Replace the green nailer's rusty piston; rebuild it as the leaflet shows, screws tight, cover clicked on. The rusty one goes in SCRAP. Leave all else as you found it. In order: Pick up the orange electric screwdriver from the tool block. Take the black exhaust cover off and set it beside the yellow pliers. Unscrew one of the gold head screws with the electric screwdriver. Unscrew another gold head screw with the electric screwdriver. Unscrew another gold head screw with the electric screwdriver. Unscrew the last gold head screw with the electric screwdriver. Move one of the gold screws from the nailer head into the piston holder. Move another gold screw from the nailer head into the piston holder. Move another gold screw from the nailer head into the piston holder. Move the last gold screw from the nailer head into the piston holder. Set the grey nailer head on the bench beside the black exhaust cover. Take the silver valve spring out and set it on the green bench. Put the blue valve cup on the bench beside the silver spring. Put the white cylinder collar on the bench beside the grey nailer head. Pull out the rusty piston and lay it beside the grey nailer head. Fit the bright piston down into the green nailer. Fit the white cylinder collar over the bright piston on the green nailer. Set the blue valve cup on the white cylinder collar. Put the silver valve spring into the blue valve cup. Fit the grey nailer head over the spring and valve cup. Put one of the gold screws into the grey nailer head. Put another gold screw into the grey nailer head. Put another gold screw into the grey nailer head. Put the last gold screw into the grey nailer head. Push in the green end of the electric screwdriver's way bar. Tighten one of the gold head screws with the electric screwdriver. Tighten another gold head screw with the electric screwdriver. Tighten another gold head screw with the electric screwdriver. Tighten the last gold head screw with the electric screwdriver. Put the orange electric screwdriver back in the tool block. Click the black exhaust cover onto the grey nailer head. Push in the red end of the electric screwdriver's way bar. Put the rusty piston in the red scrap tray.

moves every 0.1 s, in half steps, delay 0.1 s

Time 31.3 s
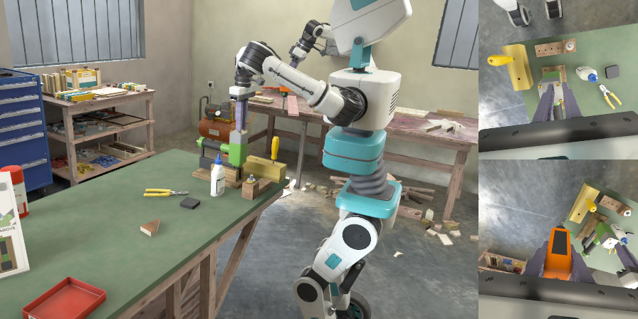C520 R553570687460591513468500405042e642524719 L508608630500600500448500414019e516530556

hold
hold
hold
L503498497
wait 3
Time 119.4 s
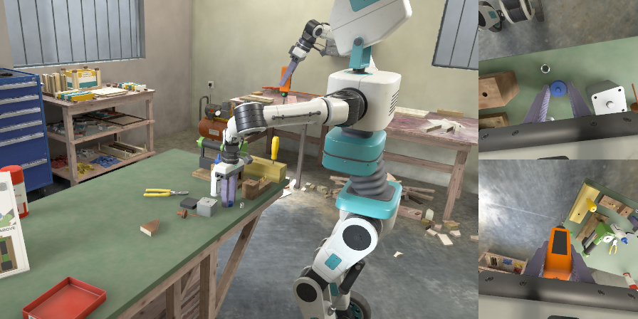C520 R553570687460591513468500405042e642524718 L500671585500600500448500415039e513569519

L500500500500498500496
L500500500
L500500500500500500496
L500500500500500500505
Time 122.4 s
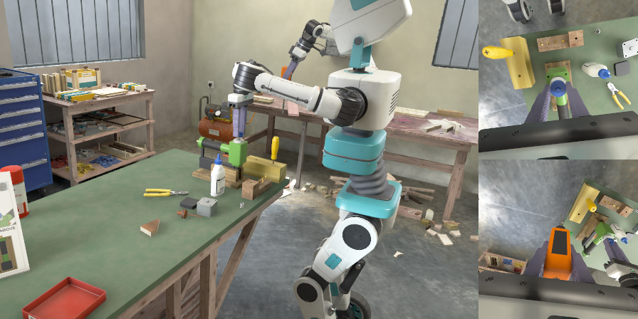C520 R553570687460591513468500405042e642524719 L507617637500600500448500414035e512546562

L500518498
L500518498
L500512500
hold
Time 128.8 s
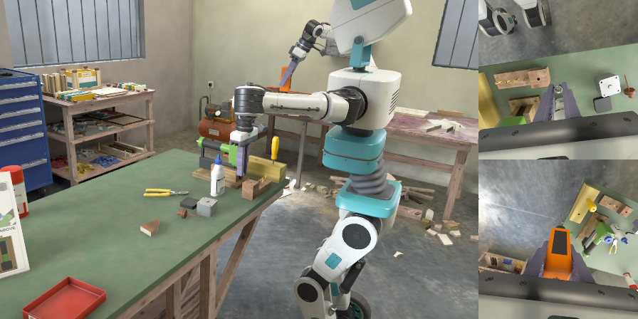C520 R553570687460591513468500405042e642523719 L511641598499600500448499414017e511557523

L494416564
L494416564e498458556
L494414566e502456557
L495416567e506458563
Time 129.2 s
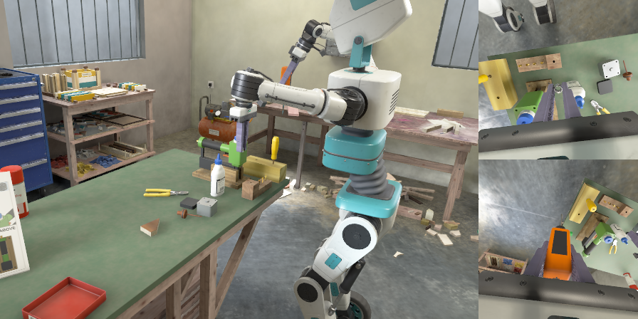C520 R553570687460591513468500405042e642523719 L509622612500600500448499414017e510549536

L494426572
L492460583
L492496589
L493520570502500500500
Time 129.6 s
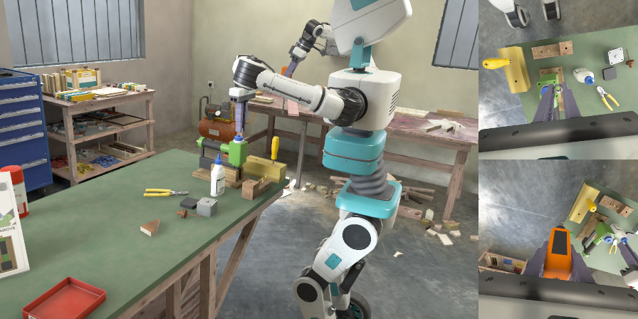C520 R553570687460591514468500405042e642524718 L508610632500600499448499414017e512542557

L494526543
L496518517
hold
L500502498
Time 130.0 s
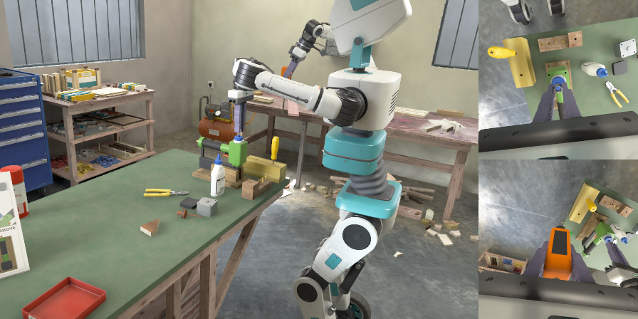C520 R553570687460591513468500405042e642524719 L507613638500600500448500414017e512544563

hold
hold
hold
L500506500
L500514500
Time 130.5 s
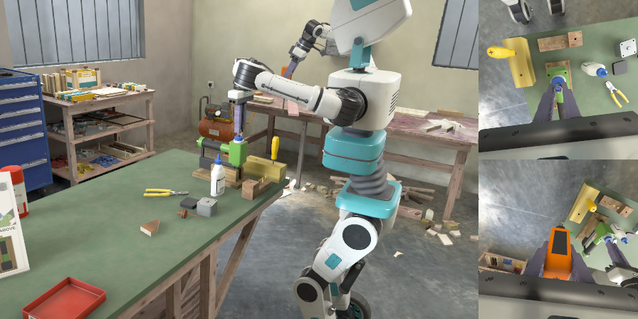C520 R553570687460591513468500405042e642524719 L507613637500600500448500414017e512545562

L500520500
L500520500
L502512500
hold
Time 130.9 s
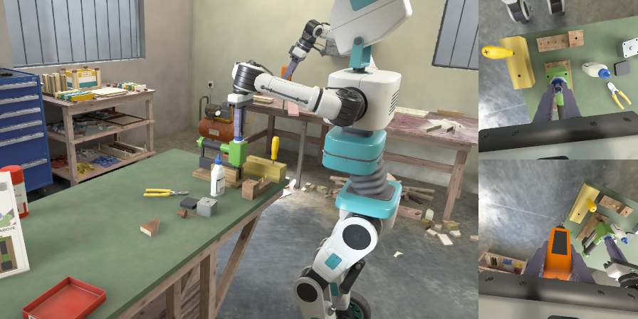C520 R553570687460591513468500405042e642524719 L507617637500600500448500414017e512546562

L500502500
hold
L500502500500500500517
hold
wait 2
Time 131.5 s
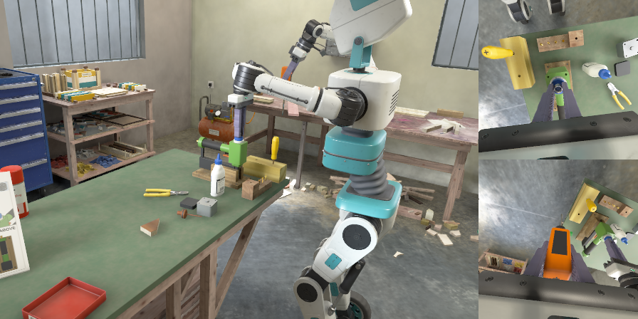C520 R553570687460591513468500405042e642524719 L507618637500600500448500414028e511547562

L500496500
L500480500
L497464495500500500540
L488456470500498500540
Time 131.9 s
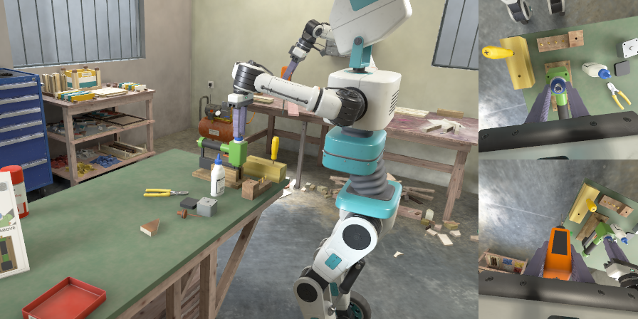C520 R553570687460591513468500405042e642524719 L507616637500600500448500414034e512546562

L476460440500496500524
L467474418500494500500e494484421
L463492404500492500500
L462502400500492500500
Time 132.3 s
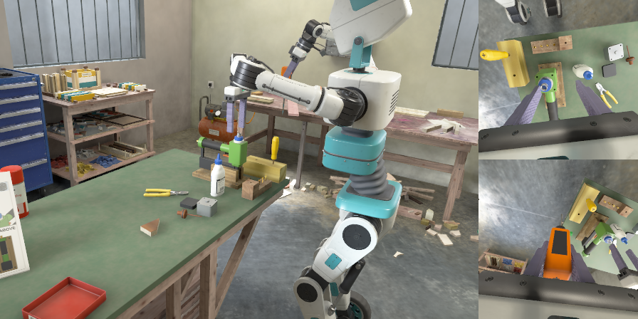C520 R553570687460591513468500405042e642524719 L502608626500600500451500413080e511542551

L460508401498492500500
L462524407498492500500
L468544413498494499500
L470562421498494499500e510528435
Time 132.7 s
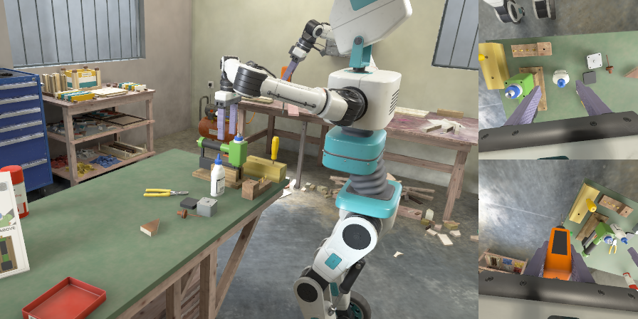C520 R553570687460591513468500405042e642524719 L494611604499600501456500410080e512545531

L471572427500494500500e512528443
L472576433500494500500
L472578433500494500500
L472578433500494500500
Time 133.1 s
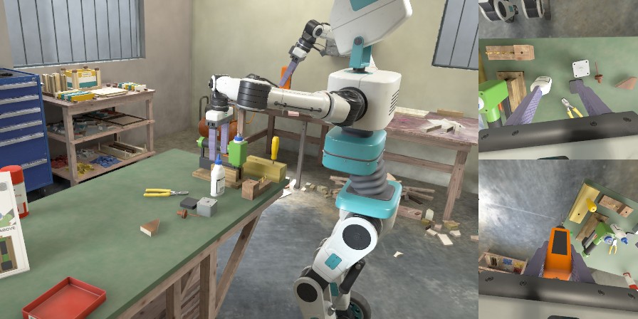C520 R553570687460591513468500405042e642524719 L488626587500600500460500408080e514552517

L474578432498494500500
L475578436499496502500
L478578446500496502500
L486568469
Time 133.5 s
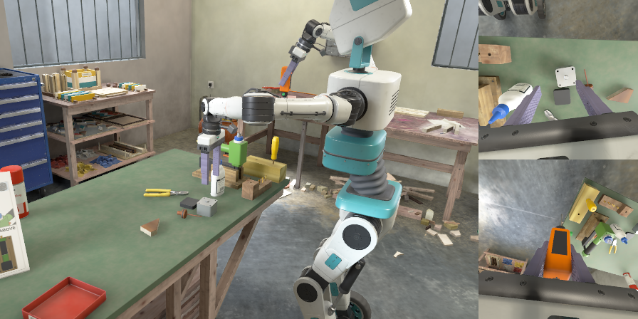C520 R553570687460591513468500405042e642524719 L481646571500600500464500407080e518562507

L495552489
L500528500
L500508502
hold
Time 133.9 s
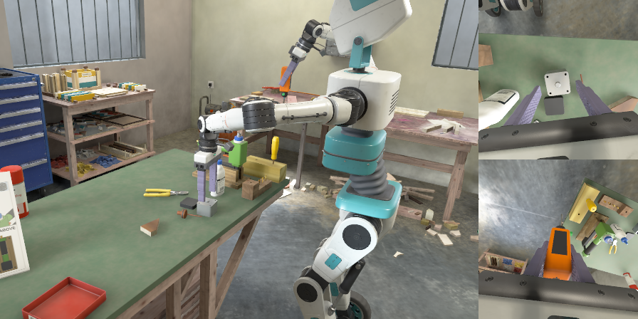C520 R553570687460591513468500405042e642524719 L480655569500600500465500406080e518564508

hold
L500516500e495498505
L500532500
L500540500
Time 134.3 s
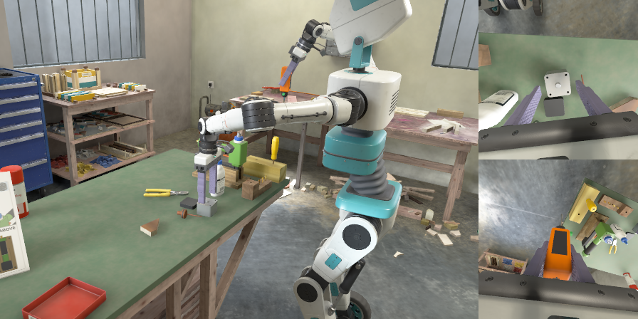C520 R553570687460591513468500405042e642524719 L480658569500600500465500406080e518564508

L502544500
L502540500
L500534500
L500520500
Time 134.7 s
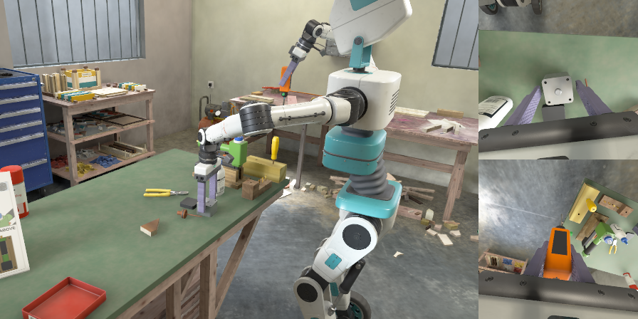C520 R553570687460591513468500405042e642524719 L481667568500600500465500406080e517567510

hold
hold
L500500500500500500467
L500500500
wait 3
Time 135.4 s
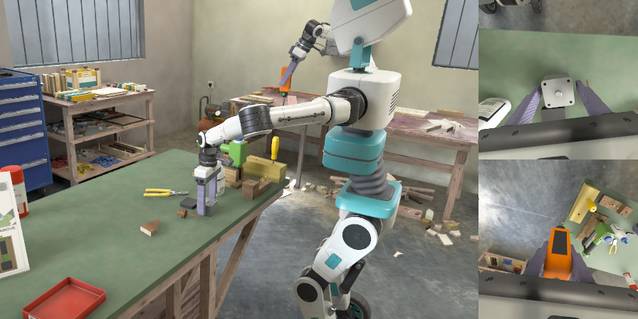C520 R553570687460591513468500405042e642524719 L480668569500600500465500406080e516568511

hold
hold
hold
L500486500
L500466500
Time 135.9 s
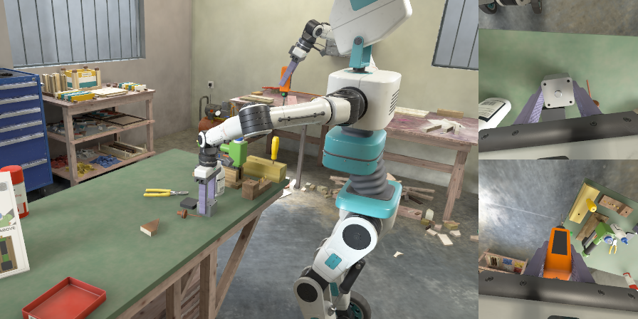C520 R553570687460591513468500405042e642524719 L481668568500600500465500406059e516568511

L500436502
L502410508500502500500
L507402521
L515406535500502500500e498464507
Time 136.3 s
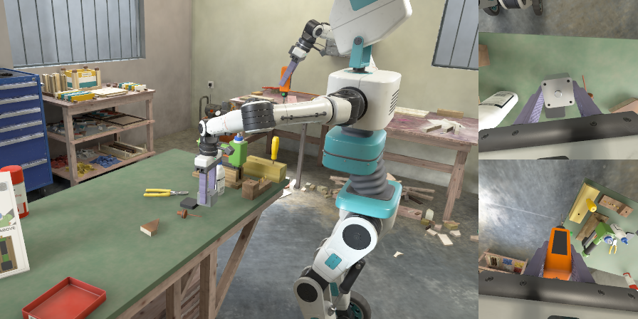C520 R553570687460591513468500405042e642524719 L481656569500600500465500406059e518564508

L521414550500504500500e491464521
L524418560500506498500e486470533
L525420564500506498500e484470541
L525422564500504500500e486466543
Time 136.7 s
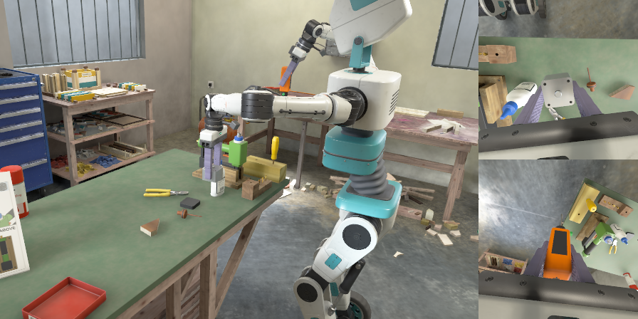C520 R553570687460591514468500405042e642523719 L485636579500600500462500408059e516557512

L527422563500504500500e488468542
L527422563500506500500e490464548
L525426566500506500500
L527432572500504500500
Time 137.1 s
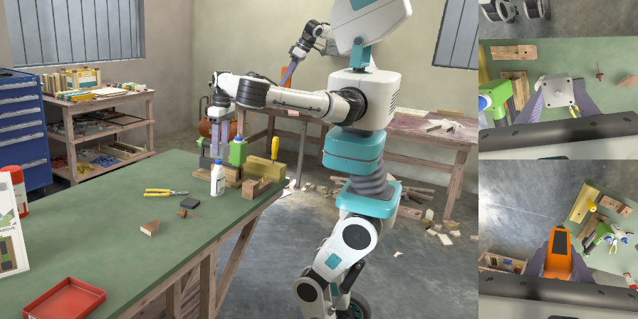C520 R553570687460591514468500405042e642524719 L490619594500600500458500409059e513549522

L531450581502506500500
L535470588502508500500
L538486593500508500500
L539496595500506500500e501486586
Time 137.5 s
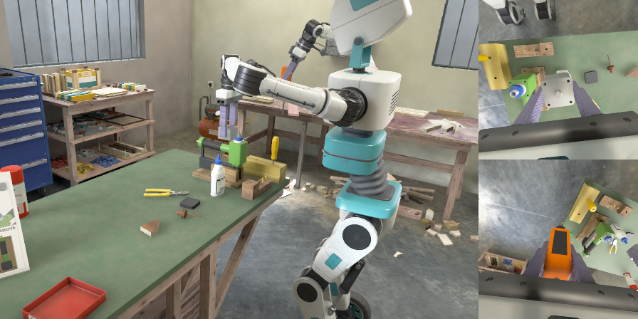C520 R553570687460591514468500405042e642524718 L497608611500600500454500411059e511543538

L538500593502506501500e506488587
L535500588502508501500e510494580
L525506566
L516512537
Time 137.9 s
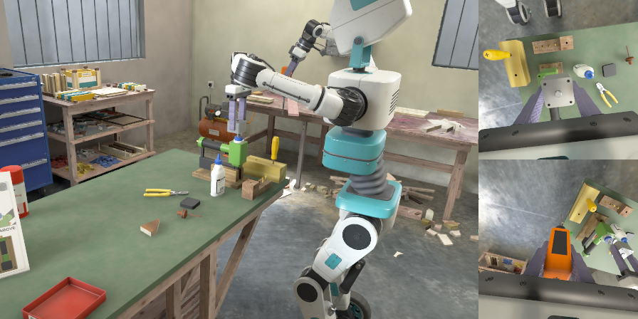C520 R553570687460591514468500405042e642524719 L505607632500600500449499414059e512541558

L506510515502502500500
hold
hold
hold
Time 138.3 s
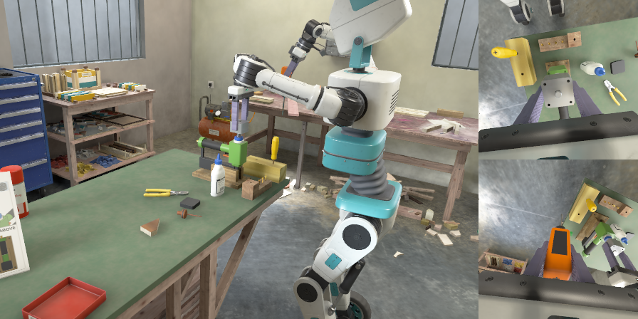C520 R553570687460591513468500405042e642524719 L507609637500600500448500415059e513542562

L500514500
L500532500
L500542498
L500540498
